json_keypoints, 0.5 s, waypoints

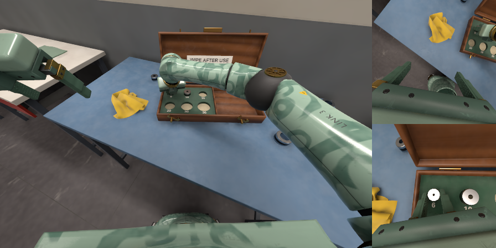R 678 51 49, 52 10 -85, 19 -98 0, 29. L 408 280 262, 34 0 -94, 0 -100 0, 110. Base. Camera 170 -2 444, 60 -2 -80, -4 -100 0
{"right": {"points": [615.6, 39.1, 150.6, 672.8, 75.0, 48.4, 682.2, 26.9, 48.6]}, "left": {"points": [367.7, 281.0, 375.1, 408.3, 215.4, 262.5, 408.5, 345.4, 261.9]}, "base": [0.0, 0.0, 0.000]}

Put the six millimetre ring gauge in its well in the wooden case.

{"right": {"points": [615.1, 39.2, 149.1, 670.7, 82.6, 46.8, 683.0, 19.8, 46.9]}, "left": {"points": [367.7, 280.9, 375.0, 408.3, 215.3, 262.4, 408.5, 345.3, 261.8]}}
